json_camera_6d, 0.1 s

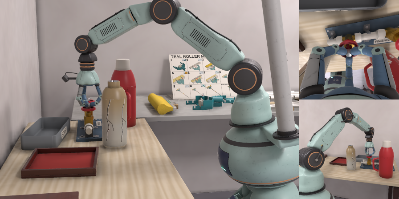R -248 28 1628, 0 98 18, 51 -16 84, 12, tips 0 -15 132, 12 6 132, -12 7 132. Base. Camera 1227, 0 -98 -18
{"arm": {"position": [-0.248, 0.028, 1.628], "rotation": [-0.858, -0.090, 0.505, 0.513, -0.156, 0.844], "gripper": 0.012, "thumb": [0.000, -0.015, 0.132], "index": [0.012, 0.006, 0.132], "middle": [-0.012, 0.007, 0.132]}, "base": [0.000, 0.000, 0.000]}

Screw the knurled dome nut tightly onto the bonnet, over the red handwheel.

{"arm": {"position": [-0.249, 0.028, 1.628], "rotation": [-0.532, -0.157, 0.832, 0.847, -0.103, 0.522], "gripper": 0.000, "thumb": [0.000, -0.010, 0.129], "index": [0.003, 0.000, 0.126], "middle": [-0.004, 0.003, 0.127]}, "base": [0.000, 0.000, 0.000]}
